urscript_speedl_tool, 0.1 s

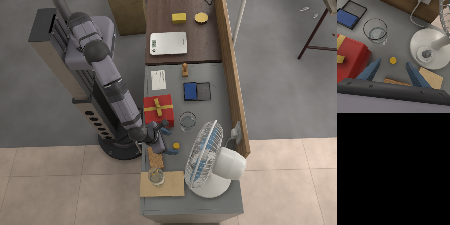R -48 1089 386, 43 89 15, 32 0 -95, 88. Camera 1162, -5 89 44, 100 6 0

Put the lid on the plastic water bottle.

speedl(in_tool([-0.004, 0.000, 0.016, 0.00, 0.00, 0.00]), a=5)
rq_move(80)
